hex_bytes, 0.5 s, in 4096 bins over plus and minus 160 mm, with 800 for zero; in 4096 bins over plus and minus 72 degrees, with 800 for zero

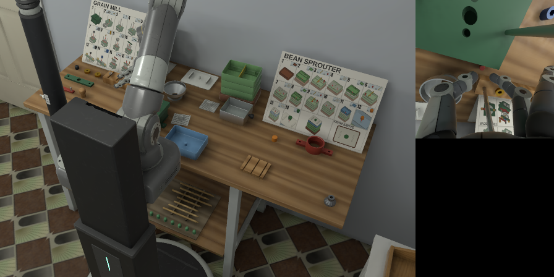R -239 1200 1507, -11 99 6, -98 -12 17, 24, tips 0 -27 176, 30 122 159, 0 20 177, -30 125 157. Base. Camera 1282, 1 70 71, 100 -2 0

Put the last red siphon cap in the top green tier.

80E7EB8DD800800800DB480080580880081E7ED80083981B8008107E9800800800
